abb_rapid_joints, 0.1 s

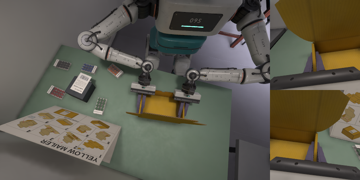R joints 77 53 -107 131 10 -79 101, 510 -212 772, 81 -7 -58, -9 -100 0, 10. L joints 81 19 -107 112 22 -82 103, 533 17 765, 78 -7 -62, -8 -100 0, 9. Torso joints 234. Base. Camera 642 -226 1501, -34 -3 -94, -8 100 0
T_ROB_R: MoveAbsJ [77.2,52.8,-107.4,130.5,9.7,-78.9,101.2], vmax, fine, tool0;
T_ROB_R: g_MoveTo 9.7;
T_ROB_L: MoveAbsJ [80.9,18.7,-106.7,111.5,21.9,-81.9,102.6], vmax, fine, tool0;
T_ROB_L: g_MoveTo 9.3;
Set_torso [234.0];
Set_base [0.0,0.0,0.0];

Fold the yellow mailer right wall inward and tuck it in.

T_ROB_R: MoveAbsJ [74.9,51.7,-108.5,127.9,7.7,-77.7,102.6], vmax, fine, tool0;
T_ROB_R: g_MoveTo 7.6;
T_ROB_L: MoveAbsJ [80.0,18.4,-108.2,111.4,18.4,-81.9,104.0], vmax, fine, tool0;
T_ROB_L: g_MoveTo 7.4;
Set_torso [232.0];
Set_base [0.0,0.2,0.0];
